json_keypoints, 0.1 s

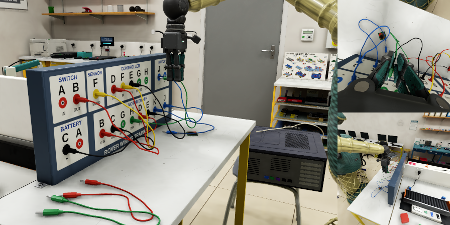R 683 -100 1080, -1 0 -100, 0 100 0, 11. Camera 224 888 1233, 42 -87 -25, -90 -44 1
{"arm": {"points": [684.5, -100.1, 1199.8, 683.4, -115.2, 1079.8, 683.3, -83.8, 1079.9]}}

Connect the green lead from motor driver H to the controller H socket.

{"arm": {"points": [711.6, -100.4, 1191.5, 711.3, -109.6, 1071.5, 711.2, -89.6, 1071.6]}}
